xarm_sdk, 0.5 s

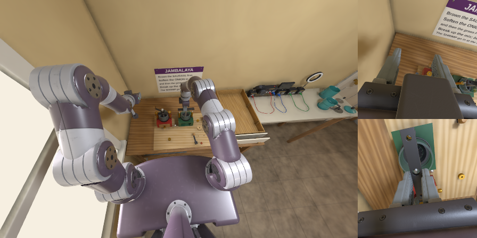R 572 -109 1076, -1 0 -100, -100 2 1, 20. L 536 216 1297, 82 5 -57, 6 -100 0, 60. Base. Camera 12 -6 1838, 52 -5 -85, -10 -100 0
right.set_servo_cartesian([572.3, -109.1, 1075.7, 179.5, -0.2, -91.0])
right.set_gripper_position(178)
left.set_servo_cartesian([535.8, 215.9, 1296.6, -179.9, -55.1, 3.1])
left.set_gripper_position(543)
base.move(0.0, 0.0, 0.0)

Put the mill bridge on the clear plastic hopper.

right.set_servo_cartesian([573.0, -109.3, 1063.8, 179.6, -0.2, -91.0])
right.set_gripper_position(64)
left.set_servo_cartesian([535.9, 215.8, 1296.5, -179.9, -55.1, 3.2])
base.move(0.1, 0.1, 0.0)
